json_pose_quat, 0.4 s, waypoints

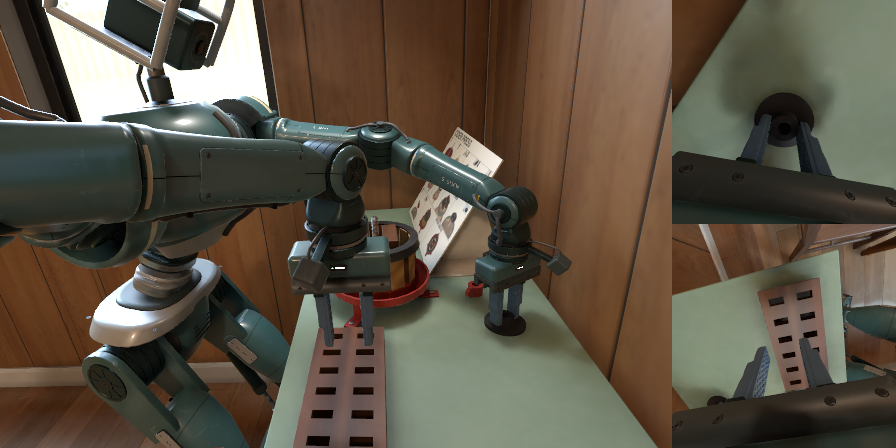R 375 -219 168, 0 1 -100, -99 -16 0, 37. L 597 55 22, 0 -1 -100, -77 -64 0, 32. Base. Camera 487 -607 480, -26 89 -38, 97 24 -10
{"right": {"position": [0.375, -0.219, 0.168], "rotation": [0.003, -0.762, 0.647, 0.001], "gripper": 0.037}, "left": {"position": [0.597, 0.055, 0.022], "rotation": [0.005, 0.906, -0.423, 0.004], "gripper": 0.032}, "base": [0.000, 0.000, 0.000]}

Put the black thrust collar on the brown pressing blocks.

{"right": {"position": [0.374, -0.218, 0.169], "rotation": [-0.001, -0.762, 0.647, -0.002]}, "left": {"position": [0.594, 0.055, 0.033], "rotation": [0.003, 0.904, -0.427, 0.006], "gripper": 0.016}, "base": [0.001, 0.000, 0.000]}
